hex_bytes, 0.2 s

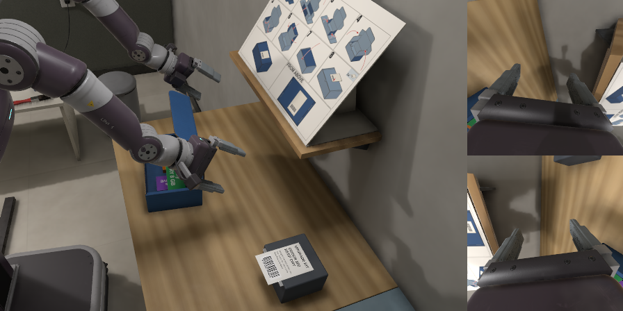R 21 644 617, 79 57 24, -45 80 -41, 94. L -49 647 970, 81 58 8, 58 -79 -20, 94. Base. Camera 846, 4 69 72, 100 -5 0

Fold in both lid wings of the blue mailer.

7DA7F67F28008008000007DB8067EE800800800000800800800
